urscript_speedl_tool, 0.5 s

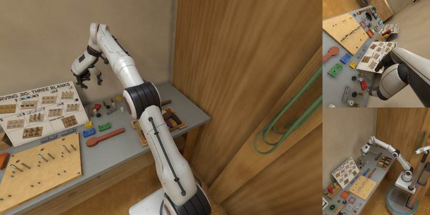R -409 384 644, -9 95 29, -90 5 -44, 34, tips 21 28 176, 22 105 178, 9 61 106, -14 57 94, -30 55 85. Base. Camera 672, 0 66 75, 100 0 0

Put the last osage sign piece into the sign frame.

speedl(in_tool([0.000, 0.001, 0.001, 0.00, 0.00, 0.00]), a=5)
rq_move(191)
set_thumb([0.000, 0.000, 0.000])
set_index([0.000, 0.000, 0.000])
set_middle([0.000, 0.000, 0.000])
set_ring([0.000, 0.000, 0.000])
set_little([0.000, 0.000, 0.000])
set_base([0.058, 0.233, 0.006])
